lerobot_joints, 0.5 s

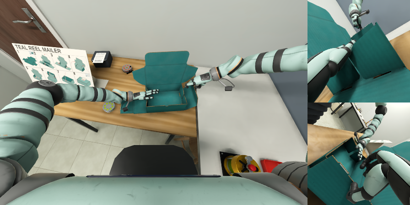R joints 102 70 -126 98 -8 42 45, 470 -207 130, 16 22 -96, -10 97 20, 23, tips 13 15 90, 13 65 92, 5 37 62. L joints 70 42 -106 79 32 40 31, 460 23 11, -4 -64 -77, -35 73 -59, 25, tips 48 -87 62, 22 -121 81, 4 -129 85. Torso joints 250. Base. Head 0 53. Camera 121 -2 579, 50 0 -87, 0 -100 0
{"right_j1.pos": 102.1, "right_j2.pos": 70.0, "right_j3.pos": -126.1, "right_j4.pos": 97.9, "right_j5.pos": -8.2, "right_j6.pos": 41.8, "right_j7.pos": 45.1, "right_grip.pos": 29, "right_thumb_x.pos": 12.7, "right_thumb_y.pos": 15.0, "right_thumb_z.pos": 89.7, "right_index_x.pos": 13.5, "right_index_y.pos": 65.2, "right_index_z.pos": 91.7, "right_middle_x.pos": 5.2, "right_middle_y.pos": 36.6, "right_middle_z.pos": 62.3, "left_j1.pos": 69.8, "left_j2.pos": 42.1, "left_j3.pos": -106.0, "left_j4.pos": 78.7, "left_j5.pos": 31.7, "left_j6.pos": 40.3, "left_j7.pos": 30.7, "left_grip.pos": 31, "left_thumb_x.pos": 47.9, "left_thumb_y.pos": -87.0, "left_thumb_z.pos": 62.0, "left_index_x.pos": 22.1, "left_index_y.pos": -120.6, "left_index_z.pos": 81.0, "left_middle_x.pos": 3.9, "left_middle_y.pos": -129.1, "left_middle_z.pos": 85.2, "t1.pos": 249.7, "forward.pos": 0.0, "left.pos": 0.0, "turn_left.pos": 0.0, "pan.pos": -0.1, "tilt.pos": 53.4}

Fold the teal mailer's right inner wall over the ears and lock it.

{"right_j1.pos": 101.8, "right_j2.pos": 61.7, "right_j3.pos": -122.3, "right_j4.pos": 102.1, "right_j5.pos": -2.6, "right_j6.pos": 28.8, "right_j7.pos": 52.2, "right_grip.pos": 29, "right_thumb_x.pos": 14.3, "right_thumb_y.pos": 14.9, "right_thumb_z.pos": 90.0, "right_index_x.pos": 13.5, "right_index_y.pos": 65.3, "right_index_z.pos": 91.7, "right_middle_x.pos": 5.2, "right_middle_y.pos": 36.6, "right_middle_z.pos": 62.4, "left_j1.pos": 68.0, "left_j2.pos": 40.6, "left_j3.pos": -106.0, "left_j4.pos": 76.0, "left_j5.pos": 30.9, "left_j6.pos": 41.9, "left_j7.pos": 29.7, "left_grip.pos": 35, "left_thumb_x.pos": 50.0, "left_thumb_y.pos": -83.1, "left_thumb_z.pos": 66.1, "left_index_x.pos": 22.1, "left_index_y.pos": -120.5, "left_index_z.pos": 81.0, "left_middle_x.pos": 1.0, "left_middle_y.pos": -126.8, "left_middle_z.pos": 87.8, "t1.pos": 248.6, "forward.pos": -0.1, "left.pos": -0.2, "turn_left.pos": 0.0, "pan.pos": -0.1, "tilt.pos": 53.4}
